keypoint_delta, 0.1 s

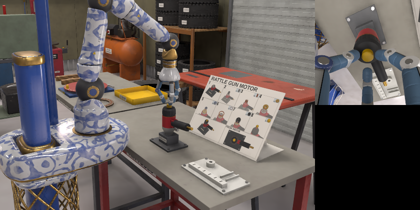R 53 432 1446, 0 100 0, 94 0 -34, 30, tips 0 -23 147, 20 11 147, -20 12 146. Base. Camera 637, 0 30 95, 100 0 0

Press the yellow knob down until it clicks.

R500497501496500501505500498t500500500i500500500m499500500 B500500500
